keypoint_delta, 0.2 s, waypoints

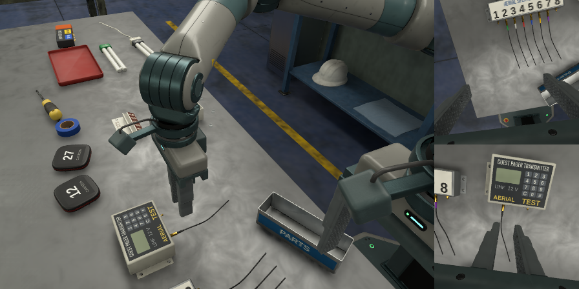R -54 477 377, 1 100 1, -47 0 89, 25. L 177 348 153, 0 100 0, -42 0 91, 128. Camera 569, 2 66 75, 100 -3 0

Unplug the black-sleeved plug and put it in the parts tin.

R494533485498500498498500498 L500500500500500501500500501
